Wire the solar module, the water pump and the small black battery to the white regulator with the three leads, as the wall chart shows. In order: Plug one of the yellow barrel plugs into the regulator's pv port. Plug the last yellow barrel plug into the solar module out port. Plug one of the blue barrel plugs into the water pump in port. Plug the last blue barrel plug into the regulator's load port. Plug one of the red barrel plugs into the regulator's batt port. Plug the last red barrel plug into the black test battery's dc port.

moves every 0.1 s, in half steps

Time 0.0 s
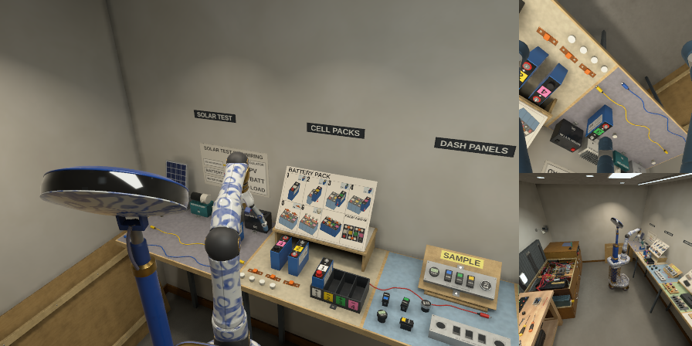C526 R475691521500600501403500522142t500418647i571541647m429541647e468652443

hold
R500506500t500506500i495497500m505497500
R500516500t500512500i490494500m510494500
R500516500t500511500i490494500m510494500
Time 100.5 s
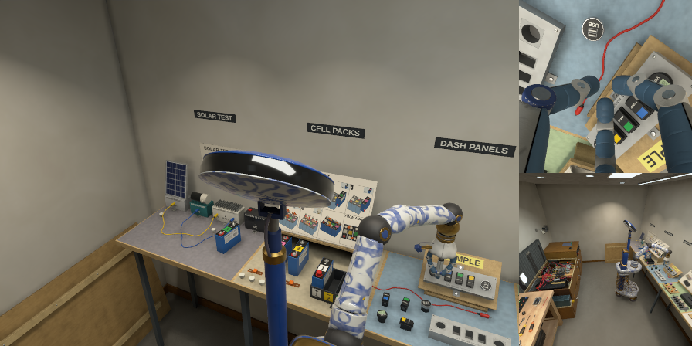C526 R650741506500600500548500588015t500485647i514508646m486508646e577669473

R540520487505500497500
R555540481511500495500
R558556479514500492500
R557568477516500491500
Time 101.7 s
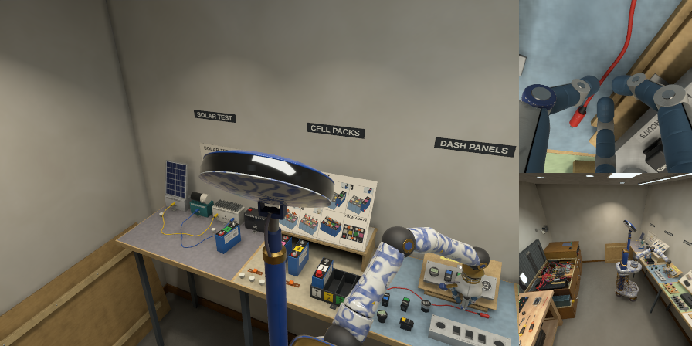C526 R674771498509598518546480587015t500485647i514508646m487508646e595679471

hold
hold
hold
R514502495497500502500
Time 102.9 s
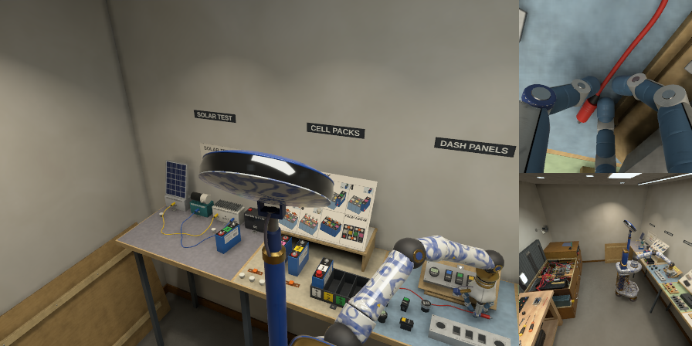C526 R685778494504600508547491588014t500486646i514508646m487508646e606692474

hold
R501508502t500498501
hold
Rt500501501i499499501m501499501
Rt500503501i497498501m503498501
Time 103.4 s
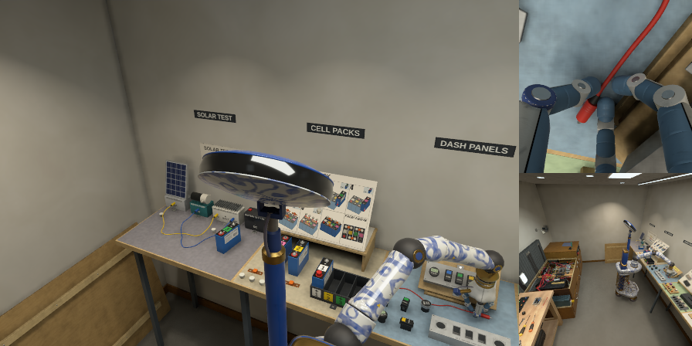C526 R685778494504600508547491588013t500486646i513508647m487508647e606692474

Ri496498500m504498500
Rt500504501i495497500m505497500
Rt500504500i494497499m505497499
Rt500505500i494497499m505496499
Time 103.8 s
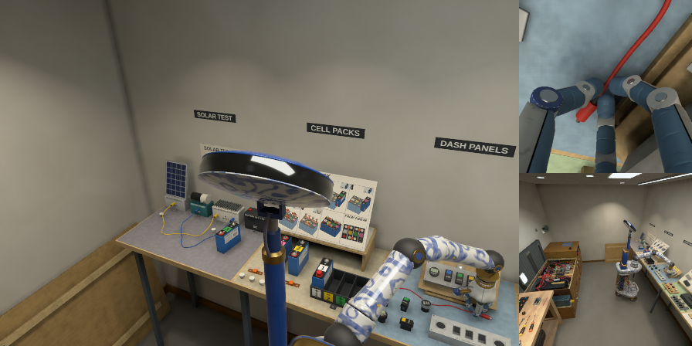C526 R685778494504600508547491588007t500489647i510506648m491506648e606692474

Rt500506500i493496499m506496499
Rt500501500m504497499
Rt500503498i495496497m505497497
Rt500508496i490493494m510494494
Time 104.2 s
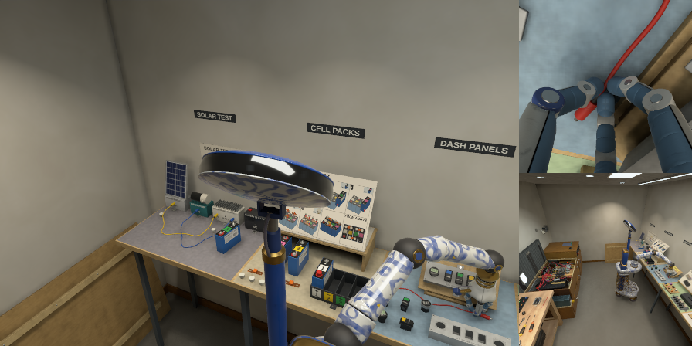C526 R685777494504600508547491588005t500489647i509505649m491505648e606692474

Rt500512495i486492492m514492492
Rt500513494i484491490m515491491
hold
R500504500i485491491
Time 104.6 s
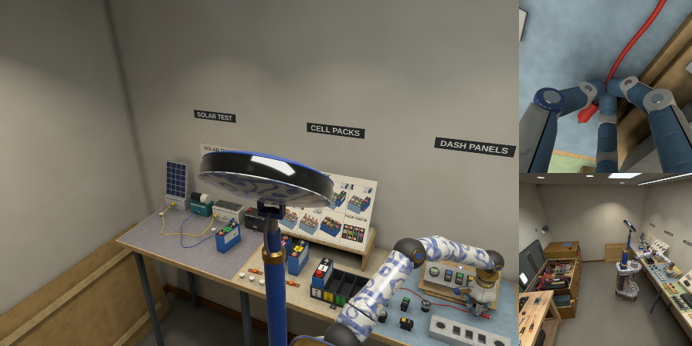C526 R685778494504600509547490588001t500491647i509505648m496505647e606692474

R500496500
R499484498m510491493
R498474497
R497466495
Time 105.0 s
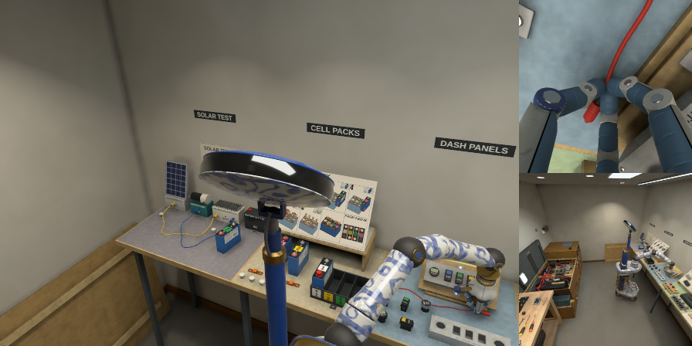C526 R685774494504600509547490588001t500491647i509505648m498505646e606691473

R498466497
R499478498
hold
hold
hold
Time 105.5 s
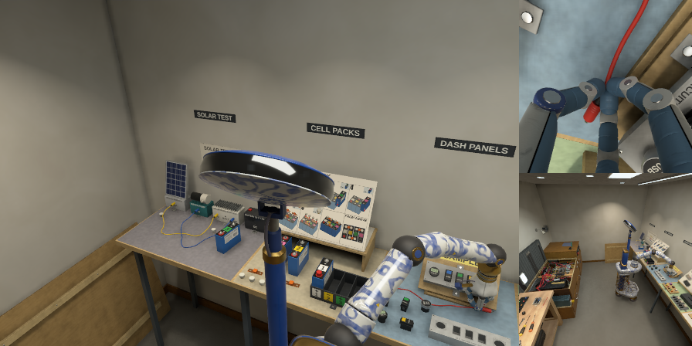C526 R685770494504600509547490588001t500491647i509505648m498505646e605689473

R494478499
R486454500
R475432506498500501500
R465422513497500502500
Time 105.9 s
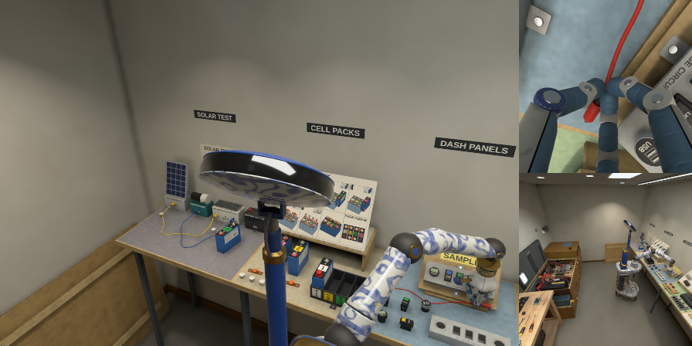C526 R682762494504600508547491588001t500491647i509505648m498505646e601684472

R455414519494496502500
R447410525494492502500
R440410530498486501500
R437414535502482499500e442458494
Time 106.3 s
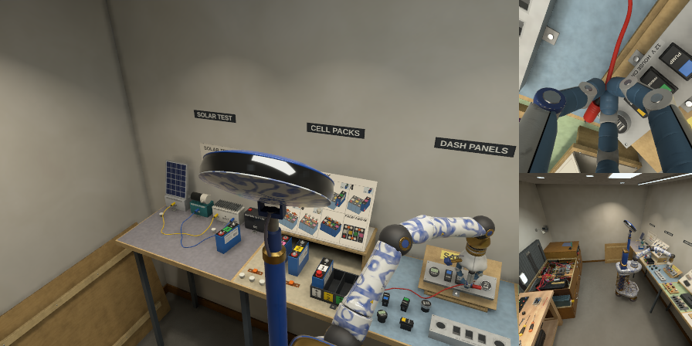C526 R671744499503600506542493590001t500491647i509505648m498505646e592676471

R432416536507478495500
R432418538510476493500
R432418536513474491500
R433420537514472488500
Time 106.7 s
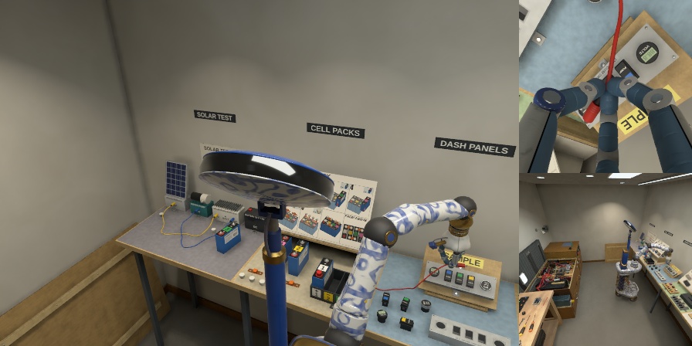C526 R657727506508599513526485595001t500491647i509505648m498505646e578665466

R433420537517472486500
R435422536517472483500
R435424533519472482500
R437426532519472482500
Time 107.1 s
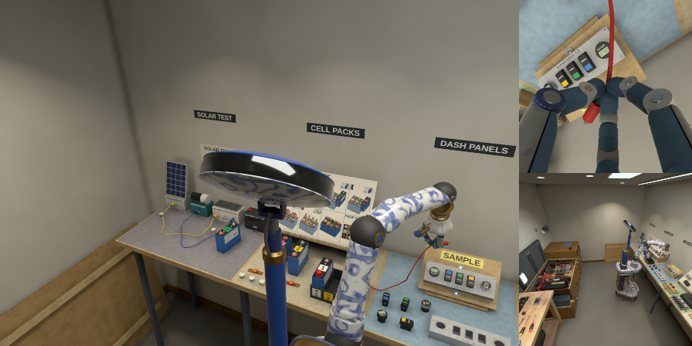C526 R644711514516595528504472596001t500491647i509505648m498505646e565657454

R441428531518472480500
R445430529518474477500
R445432529517474476500
R445432526517476476500
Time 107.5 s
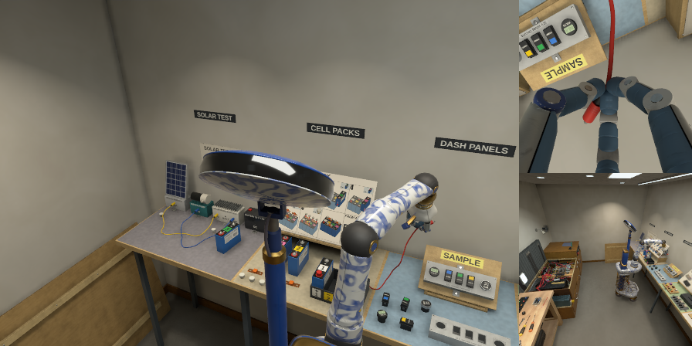C526 R632696520524587543480461590001t500491647i509505648m498505646e557653441

R446432528517476476500
R445432526516476474500
R447432525518478473500
R448432524516480471500
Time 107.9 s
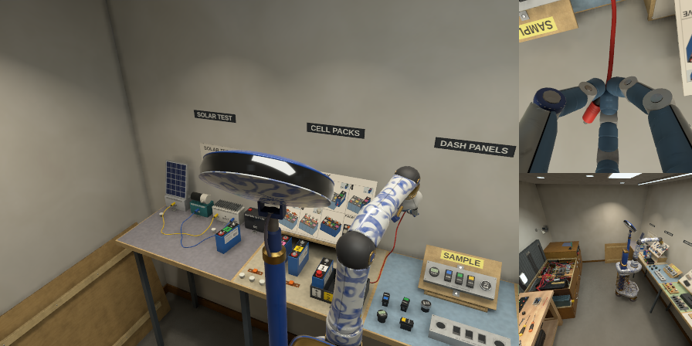C526 R621681526531576557458457580000t500491647i509505648m498505646e552652429

R450430523515480470500
R447430522515480470500
R449430521515482470500
R451428520515484470500
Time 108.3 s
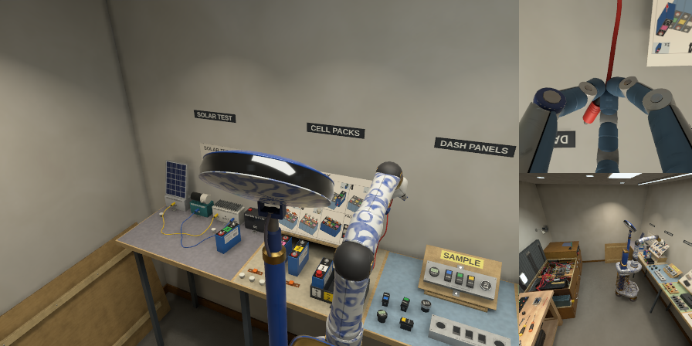C526 R611666531537561569439460568000t500491647i509505648m498505646e549653421

R449426521514484468500
R449424519515484465500
R451422517515486465500
R452420515515488465500
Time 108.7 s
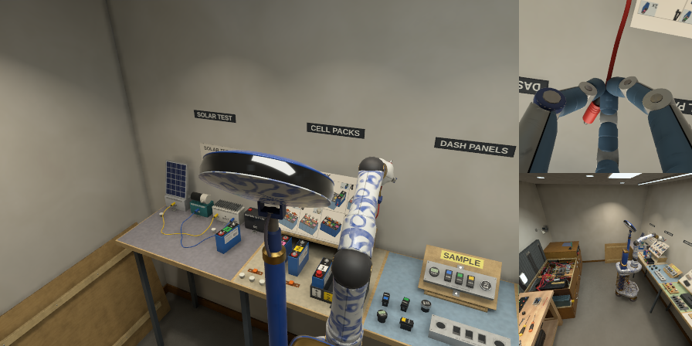C526 R600650535542544579423471557000t500491647i509505648m498505646e547654416

R452414515515490465500
R450410513515492465500
R453406509515492465500
R455402505516494467500
